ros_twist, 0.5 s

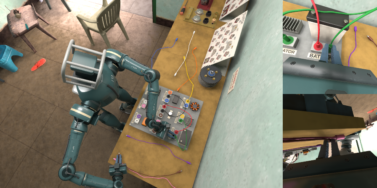R 308 -366 15, -42 71 -57, -86 -51 0, 10. L 606 -91 48, 80 -2 -60, -1 -100 1, 10. Base. Camera 555 -267 1231, -22 30 -93, 91 39 -9

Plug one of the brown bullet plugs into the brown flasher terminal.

right_twist: {linear: {x: 0.000, y: 0.000, z: 0.000}, angular: {x: 0.00, y: 0.00, z: 0.00}}
right_gripper: {position: 0.000}
left_twist: {linear: {x: 0.000, y: 0.001, z: -0.021}, angular: {x: 0.01, y: 0.02, z: 0.00}}
left_gripper: {position: 0.000}
cmd_vel: {linear: {x: 0.000, y: 0.000}, angular: {z: 0.000}}
